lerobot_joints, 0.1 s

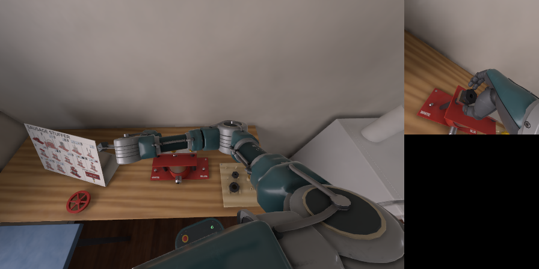R joints 54 10 -81 102 16 -108 98, 487 79 276, 3 -3 -100, 93 -37 4, 46, tips 14 16 124, 24 77 125, 6 77 125, -10 40 63, -22 40 56. Torso joints 899. Base. Camera 121 -25 838, 53 -19 -83, -33 -94 0
{"j1.pos": 53.8, "j2.pos": 10.3, "j3.pos": -80.5, "j4.pos": 101.5, "j5.pos": 16.1, "j6.pos": -107.9, "j7.pos": 97.8, "grip.pos": 48, "thumb_x.pos": 14.0, "thumb_y.pos": 16.0, "thumb_z.pos": 123.8, "index_x.pos": 23.7, "index_y.pos": 77.0, "index_z.pos": 124.9, "middle_x.pos": 6.1, "middle_y.pos": 77.1, "middle_z.pos": 125.2, "ring_x.pos": -9.5, "ring_y.pos": 40.3, "ring_z.pos": 62.6, "little_x.pos": -21.6, "little_y.pos": 39.9, "little_z.pos": 55.8, "t1.pos": 899.2, "forward.pos": 0.0, "left.pos": 0.0, "turn_left.pos": 0.0}

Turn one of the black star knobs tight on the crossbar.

{"j1.pos": 55.2, "j2.pos": 15.4, "j3.pos": -82.3, "j4.pos": 106.0, "j5.pos": 17.6, "j6.pos": -97.8, "j7.pos": 88.2, "grip.pos": 48, "thumb_x.pos": 14.8, "thumb_y.pos": 16.8, "thumb_z.pos": 123.9, "index_x.pos": 23.7, "index_y.pos": 77.2, "index_z.pos": 124.9, "middle_x.pos": 6.1, "middle_y.pos": 77.2, "middle_z.pos": 125.2, "ring_x.pos": -9.6, "ring_y.pos": 40.4, "ring_z.pos": 63.7, "little_x.pos": -20.9, "little_y.pos": 38.6, "little_z.pos": 57.9, "t1.pos": 899.2, "forward.pos": -0.1, "left.pos": 0.1, "turn_left.pos": 0.0}
